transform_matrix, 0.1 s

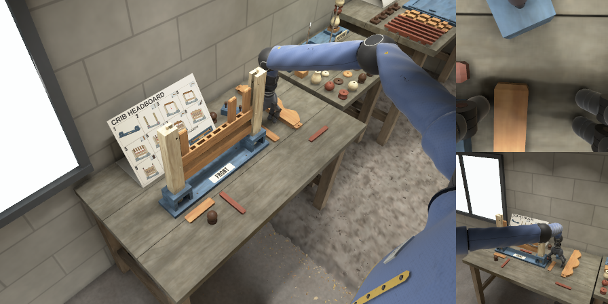R 850 -668 722, 0 -1 -100, -14 -99 0, 86, tips 0 -55 177, 15 54 178, -15 54 178. Base. Camera 198 408 1889, 42 -53 -74, -78 -63 1
matrix: 0.990 -0.144 0.004 0.850 -0.144 -0.990 -0.005 -0.668 0.005 0.005 -1.000 0.722; gripper: 0.086; thumb: 0.000 -0.055 0.177; index: 0.015 0.054 0.178; middle: -0.015 0.054 0.178
base: 0.000 0.000 0.000

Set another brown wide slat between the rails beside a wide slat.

matrix: 0.990 -0.144 0.005 0.851 -0.144 -0.990 0.002 -0.668 0.005 -0.003 -1.000 0.719; gripper: 0.084; thumb: 0.000 -0.053 0.177; index: 0.015 0.052 0.178; middle: -0.015 0.051 0.178
